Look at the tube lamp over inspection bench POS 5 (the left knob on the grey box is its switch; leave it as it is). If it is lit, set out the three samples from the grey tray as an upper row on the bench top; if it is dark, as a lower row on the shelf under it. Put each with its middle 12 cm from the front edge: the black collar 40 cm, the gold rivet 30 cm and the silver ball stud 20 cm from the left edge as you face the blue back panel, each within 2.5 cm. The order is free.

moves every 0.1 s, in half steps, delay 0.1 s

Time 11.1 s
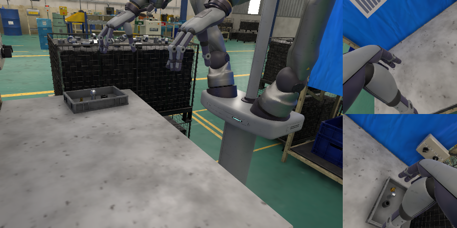C523 R452537505500600500415500448105t516488636i528615637m506616638r482616634 L517532424500600501585500553105t516512636i528385637m505384638r482384634

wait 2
Rr501490502
Rr504459498
Rr506431479
Rr505433459
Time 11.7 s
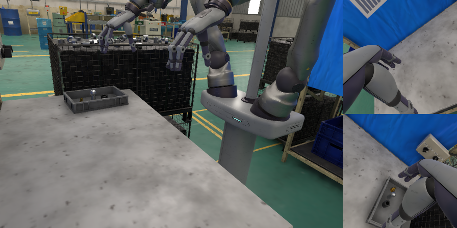C523 R452537505500600500415500448105t516488636i528615637m505616638r486573631 L517532424500600501585500553105t516512636i528385637m505384638r482384634

Rr503461465
Rr501484475
Rr500495488
Rr500497492
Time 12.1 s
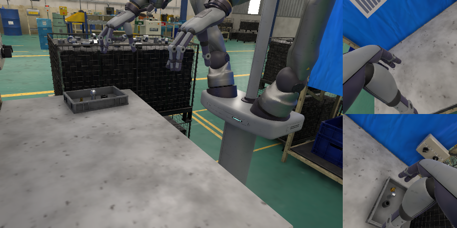C523 R452537505500600500415500448105t517488636i528615637m505616638r489532592 L517532424500600501585500553105t516512636i528385637m505384638r482384634

R493508499498504501500t500506501i499494501m500494500 L511494490
R484522499497512504500t500511501i499489501m500488500 L526486476
R478534500496520506500t500512501i499488500m500488500 L538478465
R473538500494526510500t500512500i499490499m500488500 L546474458
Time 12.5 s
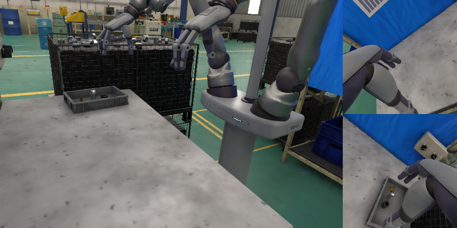C523 R449541505497600498411497455090t517498637i527604638m506605638r489531588 L522529420500600501585500553105t517512636i528385637m506384638r482384634

R473538500492530511500t500511500i499490500m500488500 L550472457
R477536498492530511500t500511500i499488500m500488500 L549472455
R477534498492532511500t500512500i499488500m500488500 L549470455
R479530497490532512500t500511500i499489500m500488500 L549472455
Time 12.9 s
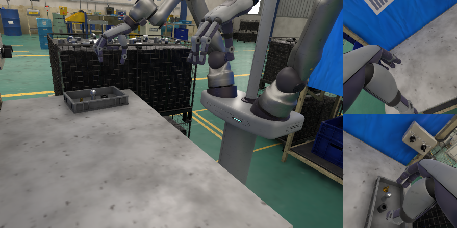C523 R443549505489599495403488477061t517512637i526590638m505590638r489531588 L532523410499600501585500553105t517512636i528385637m506384638r482384634

R479532497490532512500t500510500i499494500m500494500 L551472454
R479532499490532512500t500507500i500495500m500495500 L549472455
R481532498492530511500t500502500i500496500m500497500 L547472456
R481534498492532511500i500498500m500499500 L549472455
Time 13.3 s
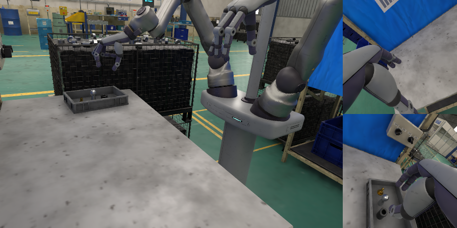C523 R438556504478597492402479501044t517522637i525582638m506582638r489531588 L543517400499600501585500553105t517512636i528385637m506384638r482384634

R481534498492532511500t500508499i500495499m500495499r500499498 L543476460
R480538497492532511500t500502500i500499500m500499500r500500501 L534480469
R480542497492530511500t500506499i500497499m500496499r500500499 L520488481
R483544497492528511500t500497500i500501500m500501500r500501501 L508496494
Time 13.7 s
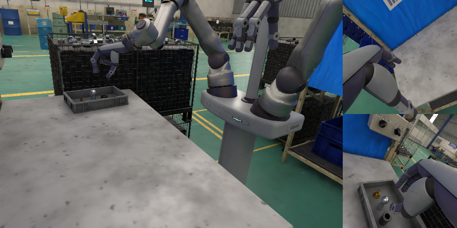C523 R433564504469595492407472526037t517525637i525579638m505579638r489530588 L551512393499600501585500553105t517512636i528385637m506384638r482384634

R486542498495522507500
R488536499497514504500 L500500500
R493526499499508503500
R498512501
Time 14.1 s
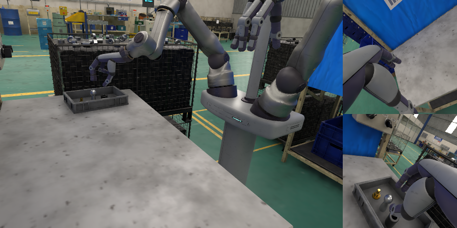C523 R431571504464593493412469537040t517523637i525580638m505580637r489531588 L551512393500600500585500553105t517512636i528385637m506384638r482384634

R500502500
hold
hold
R490508498
R474518498
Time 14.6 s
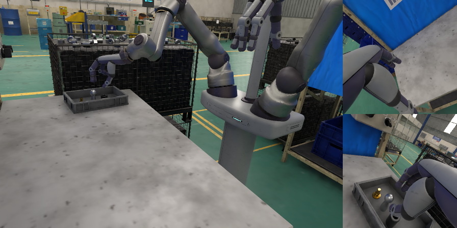C523 R431572503464593493413469537040t517523637i525580638m505580637r489531588 L551512393500600500585500553105t517512636i528385637m505384638r482384634

R470532498
R474542498498500501500
R483550497
R493552499
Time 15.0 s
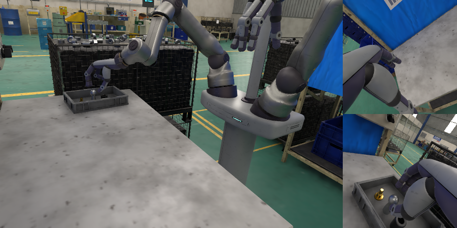C523 R425580503464593493413469538040t517523637i525580638m505580637r489531588 L551512393500600500585500553105t517512636i528385637m506384638r482384634

R499544498
R500528500
R500514500
hold
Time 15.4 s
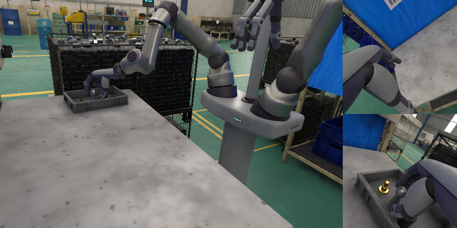C523 R424588503464593493413469538040t517523637i525580638m506580637r489531588 L551512393500600500585500553105t517512636i528385637m505384638r482384634

hold
R500500500
Rt500505500i500496500m500496500
hold
Ri500496500m500496500
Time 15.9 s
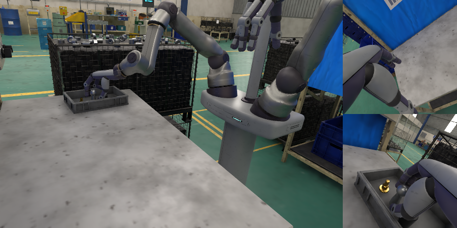C523 R424588503464593493413469538034t517526637i525577638m506577637r489531588 L551512393500600500585500553105t517512636i528385637m505384638r482384634

Rt500504500i500496500m500496500
Ri500496500m500496500
Rt500503500i500496500m500496500
Rt500504500i500496500m500496500
Ri500496500m500496500
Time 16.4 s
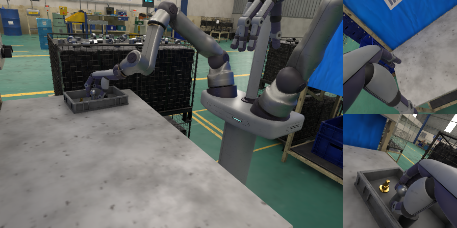C523 R424588503464593493413469538024t517530637i524572638m506572637r489531588 L551512393500600501585500553105t517512636i528385637m505384638r482384634

Rt500504500i500496500m500496500
Rt500504500i500502500m500496500
Rt500499500m500496500
Rm500496500
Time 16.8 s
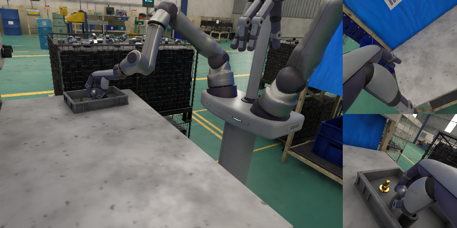C523 R424588503464593493413469538017t517534637i524570638m505567637r489531588 L551512393500600500585500553105t517512636i528385637m506384638r482384634

Rt500501500i500499500m500501500
Rt500507499i500497500m500499499r500499498
Rt500509498i500496499m500498498r500498495
Rm500497499
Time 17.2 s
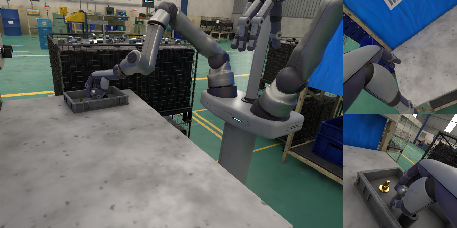C523 R424588503464593493413469538016t517535637i524570638m506566637r489530587 L551512393500600500585500553105t517512636i528385637m505384638r482384634

R500484500t500507498i500497499m500497499r500499495
R502456499t500508497i500497499m500496498r500499495
R506430490500498500500t500507498m500495498r500499495
R514410479502492499500i500497500m500495498r500499495
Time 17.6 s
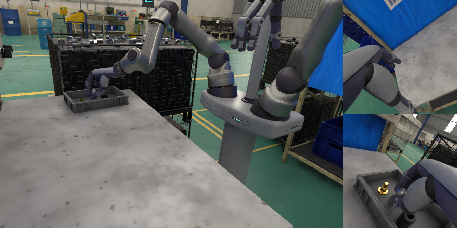C523 R424582503464593493413469538010t517539635i524567637m505565637r489529580 L551512393500600501585500553105t517512636i528385637m505384638r482384634

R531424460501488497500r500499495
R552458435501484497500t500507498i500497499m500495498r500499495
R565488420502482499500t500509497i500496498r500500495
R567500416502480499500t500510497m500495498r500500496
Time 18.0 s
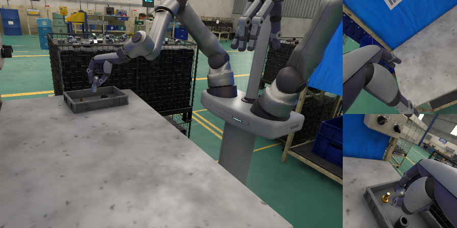C523 R433569491466594490409470528008t517540635i524566637m506564637r489527574 L551512393500600500585500553105t517512636i528385637m505384638r482384634

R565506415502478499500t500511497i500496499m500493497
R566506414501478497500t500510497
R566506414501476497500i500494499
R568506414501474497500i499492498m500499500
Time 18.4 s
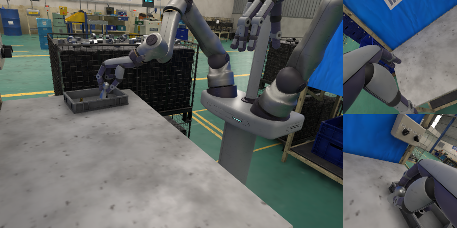C523 R448570472469594486405471513000t516546634i524565636m505558634r489527571 L551512393500600500585500553105t517512636i528385637m505384638r482384634

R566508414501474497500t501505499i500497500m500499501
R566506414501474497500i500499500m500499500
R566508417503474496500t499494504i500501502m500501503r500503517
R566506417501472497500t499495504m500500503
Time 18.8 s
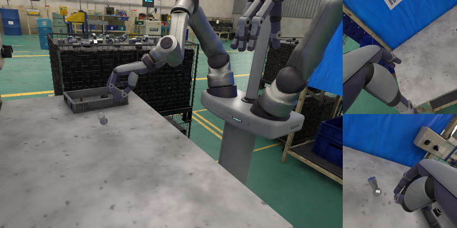C523 R463572454474595482404472494000t517549634i523562636m505558635r489527571 L551512393500600500585500553105t517512636i528385637m505384638r482384634

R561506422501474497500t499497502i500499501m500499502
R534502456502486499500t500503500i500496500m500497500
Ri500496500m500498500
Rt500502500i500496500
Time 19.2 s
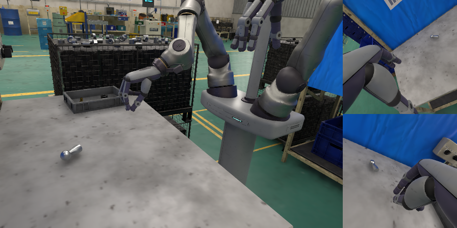C523 R473573441478595480406473480000t516546637i523560638m506557638r489530588 L551512393500600500585500553105t517512636i528385637m505384638r482384634

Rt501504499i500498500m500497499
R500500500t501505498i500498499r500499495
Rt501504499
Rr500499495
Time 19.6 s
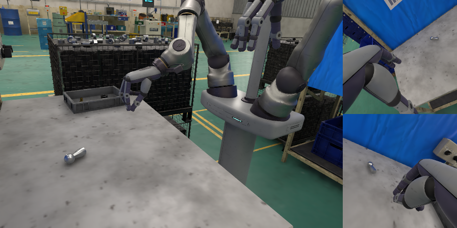C523 R473573441478595479406474480000t517546636i523559638m506556638r489530585 L551512393500600501585500553105t517512636i528385637m506384638r482384634

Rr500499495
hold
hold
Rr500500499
